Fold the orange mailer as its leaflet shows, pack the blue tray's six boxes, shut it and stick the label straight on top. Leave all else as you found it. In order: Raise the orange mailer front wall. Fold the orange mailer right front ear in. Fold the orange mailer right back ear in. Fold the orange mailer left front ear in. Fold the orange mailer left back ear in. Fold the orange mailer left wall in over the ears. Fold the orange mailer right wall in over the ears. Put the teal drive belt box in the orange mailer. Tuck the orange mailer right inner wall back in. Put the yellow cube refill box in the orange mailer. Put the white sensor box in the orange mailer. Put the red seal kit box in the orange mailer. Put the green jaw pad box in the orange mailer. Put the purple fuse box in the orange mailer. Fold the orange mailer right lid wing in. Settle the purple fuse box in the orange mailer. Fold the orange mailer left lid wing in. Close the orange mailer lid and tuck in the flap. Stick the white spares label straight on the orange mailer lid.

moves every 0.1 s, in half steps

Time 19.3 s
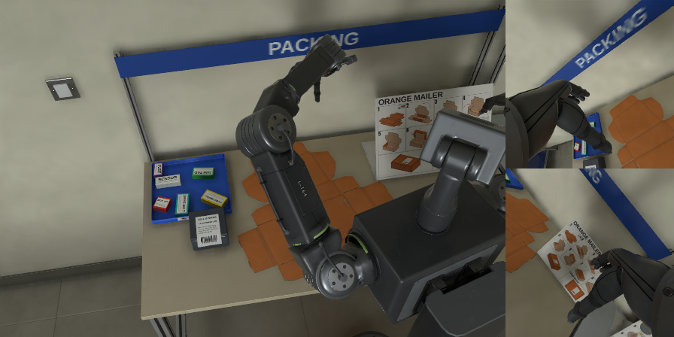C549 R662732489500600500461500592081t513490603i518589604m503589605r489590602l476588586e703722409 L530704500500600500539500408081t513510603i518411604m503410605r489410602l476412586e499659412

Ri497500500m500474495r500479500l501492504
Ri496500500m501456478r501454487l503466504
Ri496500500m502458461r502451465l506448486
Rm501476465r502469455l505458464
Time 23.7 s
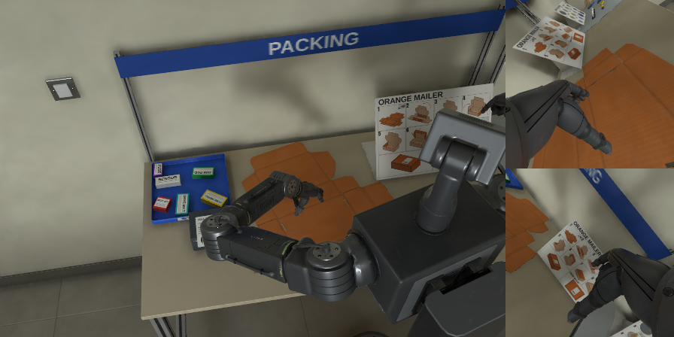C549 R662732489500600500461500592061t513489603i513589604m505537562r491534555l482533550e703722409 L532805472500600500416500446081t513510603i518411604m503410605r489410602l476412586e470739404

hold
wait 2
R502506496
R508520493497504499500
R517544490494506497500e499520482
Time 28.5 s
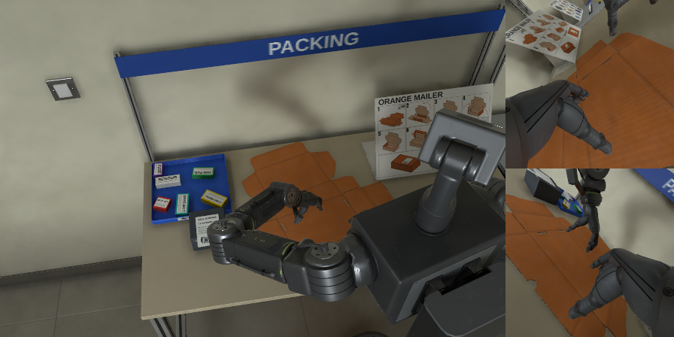C549 R570807447490599514440483578052t513495605i513583606m505537562r491534555l482533550e641779371 L532819472500600500416500446081t513510603i518411604m503410605r489410602l476412586e474746405

R506528494t500506501i500494501m501500500r501500500e526500513 L502550499
R506530494t500518501i500482501m500500498r500500498l500500498e526500513 L502534499
R506528494t500500498i500499496m499500500r499500500l499500500e524500514 L502526499
R506528494t500498494i500503493e522500515 L501520497
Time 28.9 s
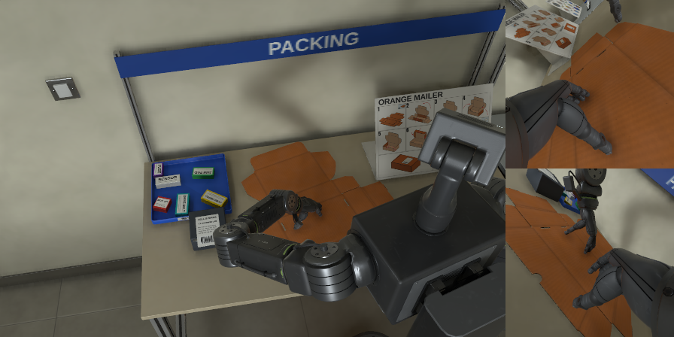C549 R571812446490599514440483578033t513507606i513570606m505537561r492534554l482533549e646778373 L532826472501600501416501446081t513510603i518411604m504411604r489410602l476412586e477750405

R504530495t500495492i500506492l500500501e522502515
R503530498t500500493i500500493m500500501r500500501e521502513
R503530498t500503493i500497494e520500514
R503530498t500505493i500496494e520500514 Lm500499502
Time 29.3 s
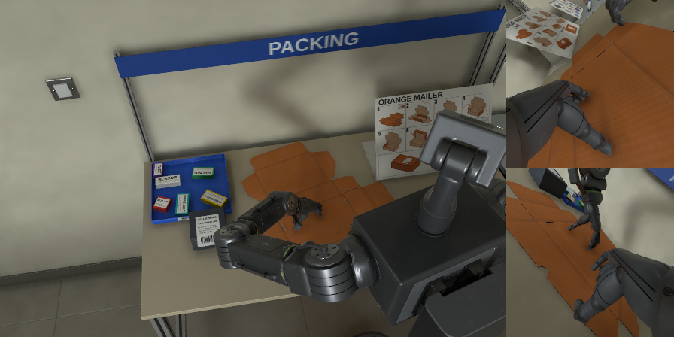C549 R572817445490599514440483578038t513504597i513574596m505537562r491534555l482533550e649778376 L532826472501600502416502446081t512511603i518411604m504411604r489410602l476412586e477750404

R505528497t500507499i501494500m500500499r500500499e519500512
R505528497t500501498i500498498m501500500r501500500e517500513
R505524497t500504498i500498499r501500500e516500512 Lm500499502
R503516498t500512496i501489496m500500498r500500499l501500499
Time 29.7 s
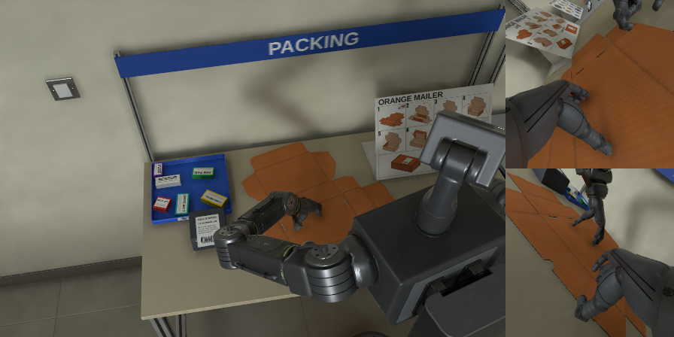C549 R572822445490599514440483578031t513509593i513569593m506537562r492534555l482533550e652778378 L532826472502600502416503446081t512511603i518411604m504411604r489410602l476412586e477750404

R503508501t500501498i500500498m499500500r499500500l501500500 Lt501499500m499498502
Rt500503499i500496498 Lm499498503
Rt500495499i499504500m500500501r500500501
hold
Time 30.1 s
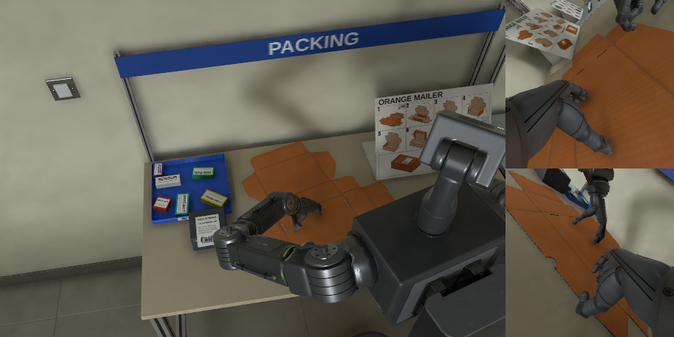C549 R573823444490598514440483578024t513514591i513564591m505537562r491534555l482533550e653778378 L532826472502600503416503446081t513511603i518411604m504411606r489410602l476412586e477750404

Rt500497500 Lm499498501
L502518499
R500500504i500501500
R500500507
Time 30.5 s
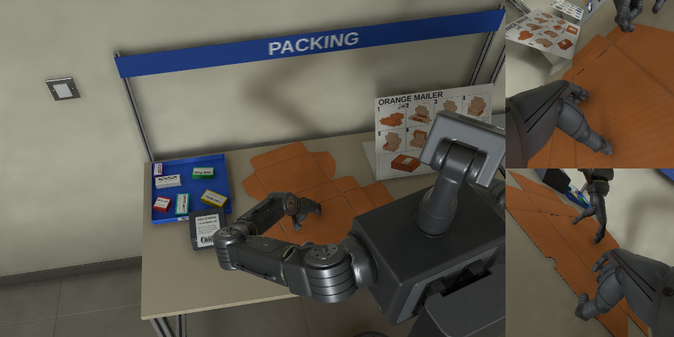C549 R572823445490599514440483578029t513511591i513567591m505537562r492534556l482533550e653778378 L532826472502600503416504446081t513511603i518411604m504411606r489410602l476412586e477750404

Lt500499500
Lm499497500
Lt500498500
hold
Lt501497501
Lt501496501
Lt501495501
hold
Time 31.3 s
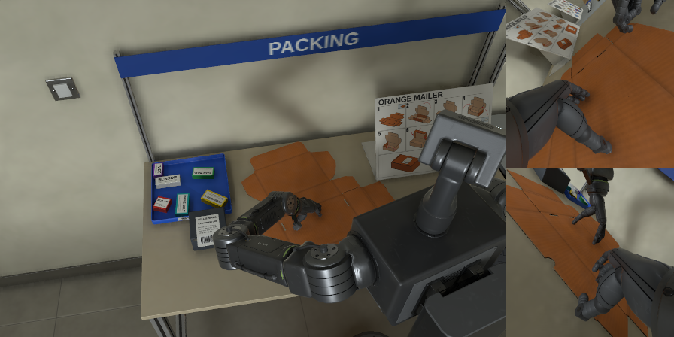C549 R572823445490599514440483578029t513511591i513568591m505537562r492534556l482533550e653779379 L532826472502600502416503446081t513509603i518411604m503410605r489410602l476412586e477750404

Lt501496501
hold
Lm499499501
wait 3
R502522503493500495500 L502518499
R500540504485500490500 L502520499
R500540507
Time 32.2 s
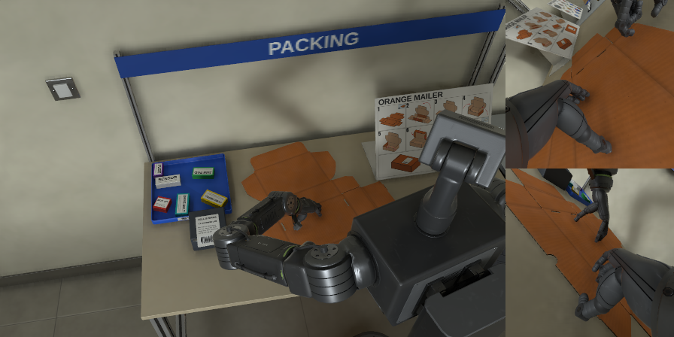C549 R573826445492599510440487579029t513511591i513568591m505537562r492534556l482533550e652780380 L532826472502600502416503446081t513510603i518411604m503410605r489410602l476412586e477750404

R499526510493500495500 Lt501497500
R496512514
R496504516
R496504516 Lt501497501m499500502
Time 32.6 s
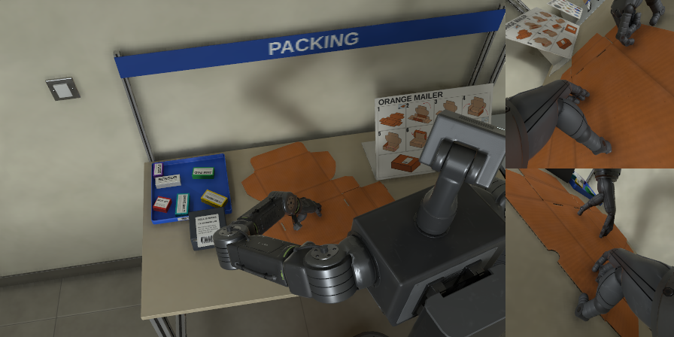C549 R572829446494600507439491579029t513511591i513568591m505537562r492534556l482533550e650781383 L532826472501600502416502446081t513509602i518411604m503409605r489410602l476412586e477750404

R497504515 L503520501
R498504513
Rt499502499
R498502508
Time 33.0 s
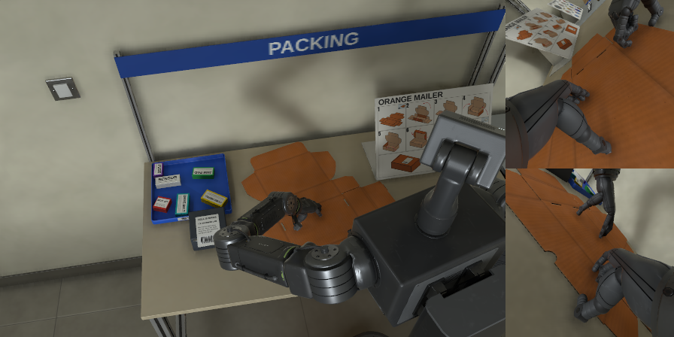C549 R572829447495600507439491579031t514509591i513568591m505537562r492534556l482533550e650782384 L532826472502600503416503446081t512510603i518411604m503410605r489410602l476412586e477750404

R498500508t498503499 Lt502497501
R498494508505500504500t498504499
R498488508511500507500t498504499
R499478505517500513500
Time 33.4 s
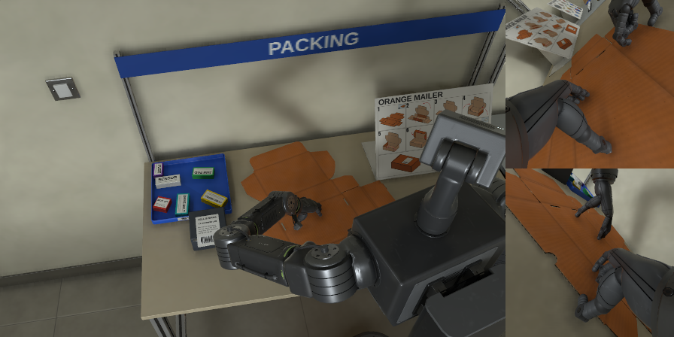C549 R572828448492599510440487579030t513510591i513568591m505537562r492534556l482533550e650781383 L532826472502600503416503446081t513510603i518411604m502408605r489410602l476412586e477750404

R499472505524500518500 Lm500502502
R500470504529500522500t499504498
R500466507534500526500e517478462 Lm501504501
R500466507535500528500t500501499e514478460
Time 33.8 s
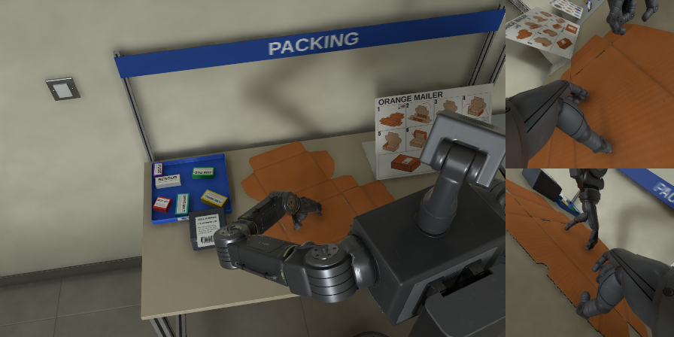C549 R571822449479594528443465575026t512514590i513568591m505537562r492534556l482533550e653778377 L532826473501600502416502446081t513510603i518411604m502407605r489410602l476412586e477750404

R500464507536500530500t501498501e497476451 Lt502497500m502505501
R498462508538498529500e472476436 Lm501506502
R497464511537498527500
R496466516532500523500t500499500 Lm501507503
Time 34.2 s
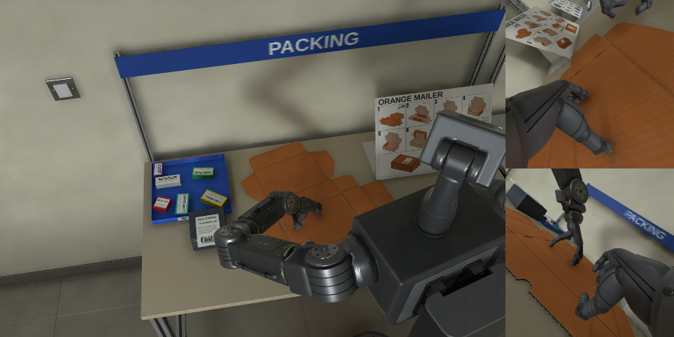C549 R570815451464581547451441564028t513512591i513568591m505537562r492534556l482533550e650774368 L532826473501600502416502446081t513510602i518411604m503407604r489410602l476412586e477750405

R494470522525500520500 Lm502508503
R492474526517500513500 Lt501497501
R489480532 Lm502509503
R487486538500500500500 Lm502510503
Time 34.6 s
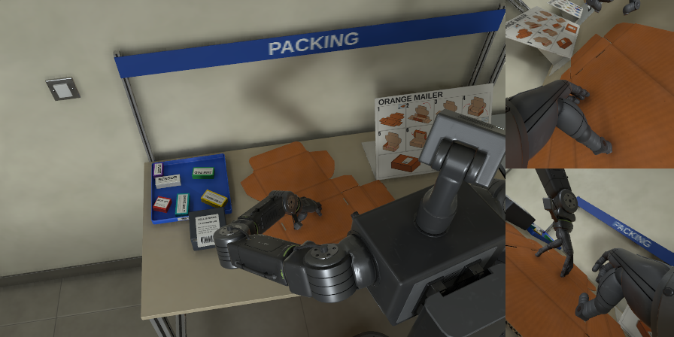C549 R568810456458573554455432558028t513511590i513568591m505537562r492534556l482533550e644774364 L532826473501600502416502446081t513510602i518411604m503408605r489410602l476412586e477750405

R483490542496500498500 Lm502510503
R481498546488500491500 Lm502510503
R477508553480500486500 Lm502511503
R477516555475500480500
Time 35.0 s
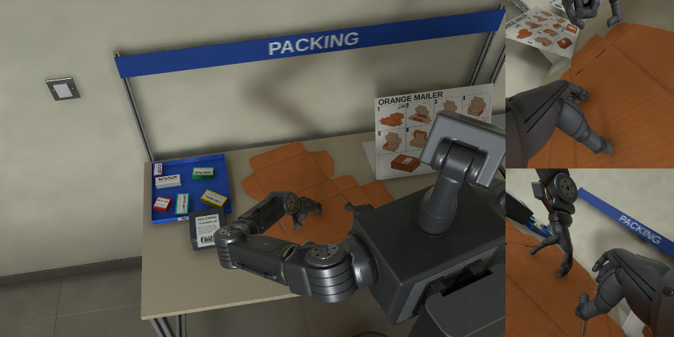C549 R565810464463579548452439563028t513511590i513568591m505537562r492534556l482533550e648780378 L532826473501600502416503446081t513510603i518411604m503408605r489410602l476412586e477750404

R477522555470500476500 Lt500496501m502512503
R479528552469500474500
R481532546470500476500 Lm501512503
R488524530478500483500 Lm501513502
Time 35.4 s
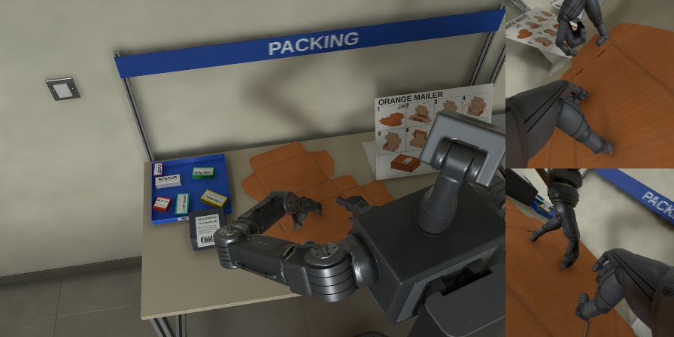C549 R561816473475591533445459572028t513511590i513568591m505537562r492534556l482533550e649785400 L532826473502600503416503446081t514511602i518411604m503408605r489410602l476412586e477750404

R497506511
R515472489
R533444469 Lt499495501m501513503
R553440453 Lm501514503
